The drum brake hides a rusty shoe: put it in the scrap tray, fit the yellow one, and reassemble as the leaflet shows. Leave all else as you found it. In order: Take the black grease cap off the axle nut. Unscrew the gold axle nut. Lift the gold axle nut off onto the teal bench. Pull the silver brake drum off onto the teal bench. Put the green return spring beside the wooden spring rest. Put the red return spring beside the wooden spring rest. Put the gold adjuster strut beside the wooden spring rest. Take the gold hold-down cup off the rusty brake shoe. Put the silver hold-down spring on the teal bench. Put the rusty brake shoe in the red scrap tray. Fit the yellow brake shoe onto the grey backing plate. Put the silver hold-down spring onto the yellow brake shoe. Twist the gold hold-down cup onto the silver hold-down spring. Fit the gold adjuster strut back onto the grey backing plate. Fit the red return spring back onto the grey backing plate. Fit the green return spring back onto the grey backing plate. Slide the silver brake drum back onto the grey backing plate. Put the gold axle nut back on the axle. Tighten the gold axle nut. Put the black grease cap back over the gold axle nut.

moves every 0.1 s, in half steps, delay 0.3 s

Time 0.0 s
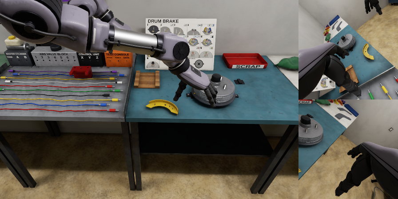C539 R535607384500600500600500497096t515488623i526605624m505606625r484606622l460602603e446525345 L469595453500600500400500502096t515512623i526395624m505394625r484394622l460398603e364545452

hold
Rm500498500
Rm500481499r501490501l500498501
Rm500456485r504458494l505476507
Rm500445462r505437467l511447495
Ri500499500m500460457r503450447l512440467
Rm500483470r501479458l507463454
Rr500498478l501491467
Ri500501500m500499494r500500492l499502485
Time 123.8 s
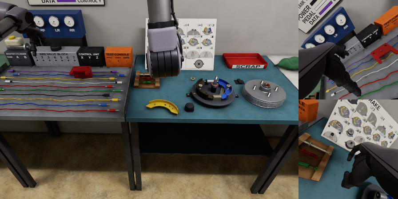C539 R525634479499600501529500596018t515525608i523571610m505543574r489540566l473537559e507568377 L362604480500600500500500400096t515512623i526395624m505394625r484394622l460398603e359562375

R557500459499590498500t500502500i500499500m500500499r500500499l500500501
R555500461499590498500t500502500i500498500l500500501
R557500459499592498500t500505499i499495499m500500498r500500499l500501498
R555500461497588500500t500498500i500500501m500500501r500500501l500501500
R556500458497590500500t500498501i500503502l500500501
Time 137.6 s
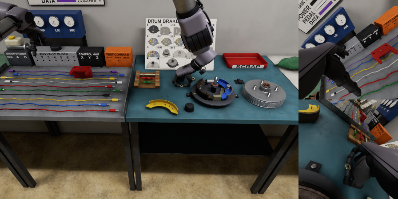C539 R540659476499600500403499524008t515530608i522560610m505545562r488543556l472540551e537564414 L362603480500600500500500400096t515512623i526395624m505394625r484394622l460398603e359562375

R499446498t500498500i500504500r500497506l500499505
R500454500t500501500m500500506r500499506l500499505
R500464500m500500506r500500504l500499504
R500482500m500500505r500500503l500499503
Rm500500503r500500502
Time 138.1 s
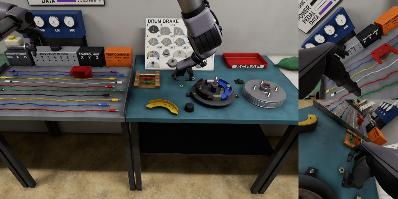C539 R540648475500600500403500524016t515525608i523568610m505544568r489540562l473539555e542562407 L362603480500600500500500400096t515512623i526395624m505394625r484394622l460398603e359562375

Rl500500501
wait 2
Rt500498504i500504506
Rt499488512i501515514
Rt499474515i502528515
Rt500468510i502527508
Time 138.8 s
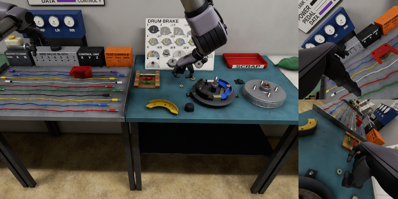C539 R540645475499600500403499524015t515525608i523568610m505544574r489540566l473538559e545560404 L362603480500600500500500400096t515512623i526395624m505394625r484394622l460398603e359562375

Ri502520500
Rt501487499
hold
hold
hold
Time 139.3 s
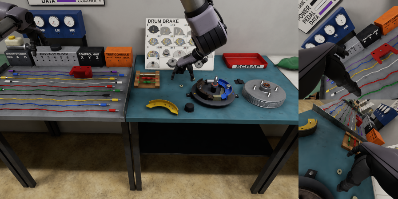C539 R540645475499600500403499524061t514495625i525599626m505544574r489540566l473538559e545560404 L362603480500600500500500400096t515512623i526395624m505394625r484394622l460398603e359562375

R500474500500502500500t500501500i500494501
R503452498500508500500t500505501i499491501
R520456483499534498500t500508501i499489501
R531474469500564500500t500510501i499490500
R534486459500580500500t500510500i499490500
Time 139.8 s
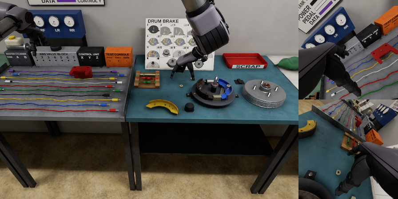C539 R540641476499600500403499525068t515489623i525601625m505544574r489540566l473538559e546559403 L361603480500600500500500400096t515512623i526395624m505394625r484394622l460398603e359562375

R535490461500582500500t500510500i499490500
R537492462501584502500t500511500i499489500
R538492461501582502500t500511500i499489500
R535492463500578500500t500511500i499489500
R530494467502572499500t500511500i499489500
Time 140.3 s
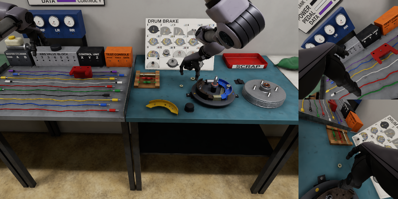C539 R547635468500600499430501571047t515503624i524586626m505544574r489540566l473538559e558546384 L362604480500600500500500400096t515512623i526395624m505394625r484394622l460398603e359562375

R530494467502570499500t500509500i499489500
R530496467502568499500t500508500i500495500
R527498472502560499500t500508500i500495500
R519504478502546499500t500510500i500496500
R514508485500530497500t500502499i500494498
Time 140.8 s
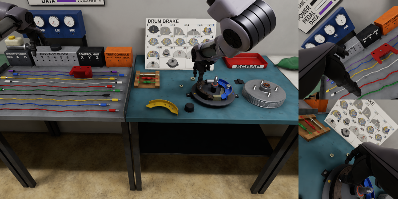C539 R557633458499600499498501600020t515520624i522566626m505544574r489540566l473538559e555540368 L362603480500600500500500400096t515512623i526395624m505394625r484394622l460398603e359562375

Rt500499500i500499500
R502502499500504500500t499501500
Rt500502500i500500501
Rt500510498i499491497m500500498r500500498l500500499
R502508499t500502500i500500499m500500501r500500501l500500501
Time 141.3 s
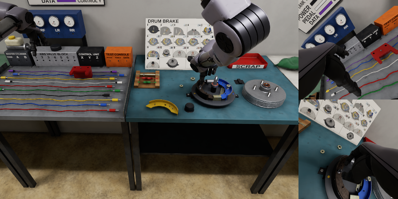C539 R561633454500600500528500596011t515526624i522562625m505544574r489540566l473538559e550541362 L362603480500600500500500400096t515512623i526395624m505394625r484394622l460398603e359562375

R500524500499502498500i500503501m500500501r500500501
R497538500t500498501r500500501l500500501
R497538500
R500530500
R501520502
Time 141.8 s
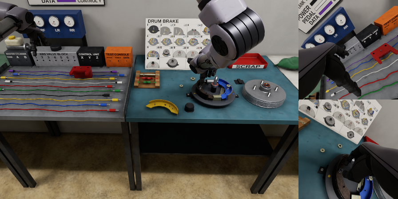C539 R561637454500600500529500596006t515531624i522562625m505544574r489540566l473538560e548543363 L362604480500600500500500400096t515512623i526395624m505394625r484394622l460398603e359562375

R500512500
R500506500
hold
R500500500
Ri500501500
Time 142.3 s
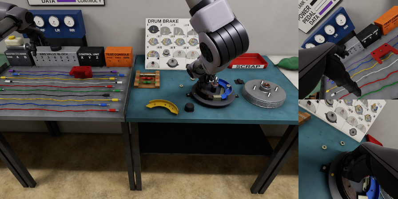C539 R561643454500600500529500596007t515531624i522562626m505544574r489540566l473538560e542549365 L362603480500600500500500400096t515512623i526395624m505394625r484394622l460398603e359562375

Rt500503500i500496500
Rt500505500i499494500
Ri499494500
Rt500502500i500495499
Rt501504499i500495498m500500499r500500499l500500499
Rt501508497i499491496m500500497r500500497l500500497
Rt501509497
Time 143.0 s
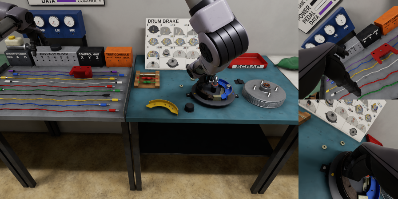C539 R561643454500600500529500596002t515534625i521558626m505544574r489540566l473538560e542549365 L362603480500600500500500400096t515512623i526395624m505394625r484394622l460398603e359562375

Rt501509497i499491497m500500497r500500497l500500497
Rm500500497r500500497l500500498
Rt502509498m500500497r500500497l500500498
Rm500500497r500500497l500500498
R500490500
